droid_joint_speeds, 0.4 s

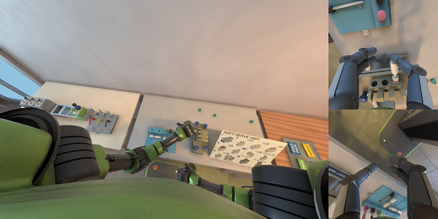R joints -81 -36 106 -32 -96 -50, 150 -151 75, 0 0 -100, -70 71 0, 26, tips 0 -22 145, 12 21 147, -12 21 146. L joints -48 7 81 -26 -55 -138, 431 -113 130, 1 0 -100, 97 -25 1, 30, tips 0 24 145, 12 -23 146, -12 -23 147. Torso joints 838. Base. Camera 98 10 1022, 50 8 -86, 16 -99 0

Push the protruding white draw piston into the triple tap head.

[0.00, 0.00, 0.00, 0.00, 0.00, 0.00, 0.79, 0.000, 0.000, 0.000, 0.000, 0.000, 0.000, 0.000, 0.000, 0.000, -0.01, 0.02, -0.03, -0.01, 0.00, 0.02, 0.77, 0.000, 0.000, 0.000, 0.000, 0.000, 0.000, 0.000, 0.000, 0.000, 0.000, 0.000, 0.000, 0.000]
